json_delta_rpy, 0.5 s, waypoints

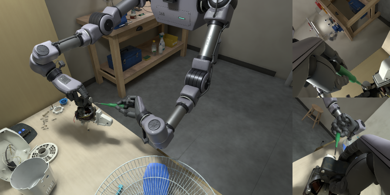R 629 -72 253, -5 19 -98, -32 93 20, 37, tips 16 16 124, 22 66 126, 5 69 126, -12 43 55, -28 40 51. L 538 73 244, 41 -91 0, 91 40 9, 4, tips 15 -35 123, 21 -59 126, 5 -49 123, -12 -43 56, -28 -41 50. Base. Camera 889 581 797, -54 -53 -65, -67 74 -4

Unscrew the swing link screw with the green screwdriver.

{"right": {"position": {"x": 1.6, "y": -0.3, "z": 3.1}, "rotation": {"roll": 0.1, "pitch": -0.3, "yaw": 0.0}, "grip": 0.22, "thumb": {"thumb_x": 2.6, "thumb_y": 33.0, "thumb_z": -9.0}, "index": {"index_x": 0.0, "index_y": -14.1, "index_z": -3.9}, "middle": {"middle_x": -1.0, "middle_y": -16.0, "middle_z": -5.9}, "ring": {"ring_x": 0.2, "ring_y": -0.6, "ring_z": 0.6}, "little": {"little_x": 0.4, "little_y": -0.4, "little_z": 0.2}}, "left": {"rotation": {"roll": 35.1, "pitch": -47.6, "yaw": -17.2}, "grip": 0.00, "thumb": {"thumb_x": 3.5, "thumb_y": -23.5, "thumb_z": -9.5}, "index": {"index_x": -2.0, "index_y": 23.8, "index_z": -10.9}, "middle": {"middle_x": 0.0, "middle_y": -0.6, "middle_z": 0.7}, "ring": {"ring_x": 0.2, "ring_y": 0.4, "ring_z": 0.3}, "little": {"little_x": 0.3, "little_y": 0.4, "little_z": 0.0}}, "base": {"forward": 0.0, "left": 0.3, "turn_left": 0.0}}
